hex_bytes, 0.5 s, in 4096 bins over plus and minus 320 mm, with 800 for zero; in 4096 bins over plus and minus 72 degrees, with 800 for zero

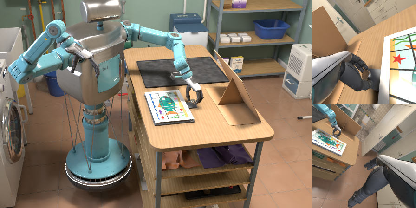R -303 687 1405, 0 100 0, 98 0 -20, 96, tips 15 -12 123, 21 106 124, 4 106 125. L 233 1014 1727, -1 100 0, -82 -1 57, 35, tips 15 -22 124, 24 -72 125, 6 -72 126. Base. Camera 1050, 1 52 86, 100 -2 0

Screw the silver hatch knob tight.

8008008008008008000008008008008008008008008008007FB7FB801809802202A23800800800800800800800800800800800800
